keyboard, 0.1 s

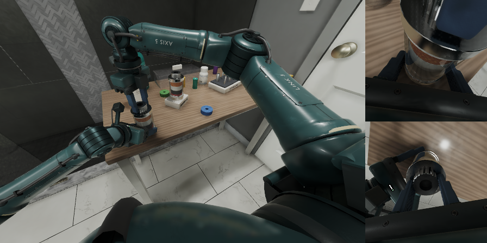R -148 244 357, 0 100 0, 45 0 89, 42. L -151 353 354, 28 55 78, 94 -1 -33, 72. Base. Head -23 42. Camera 372, 0 67 74, 100 0 0

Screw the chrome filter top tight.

R> w1 z38 L> z29
